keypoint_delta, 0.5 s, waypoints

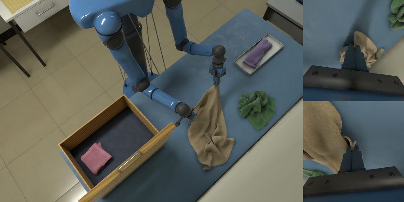R 150 1555 623, 29 94 17, -81 15 57, 5. L 317 1472 819, 1 88 -48, 69 -35 -63, 4. Base. Camera 2425, -6 90 43, 100 7 0

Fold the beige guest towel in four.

R461429507520490455533496453 L489453473511494494521495490 B500500500
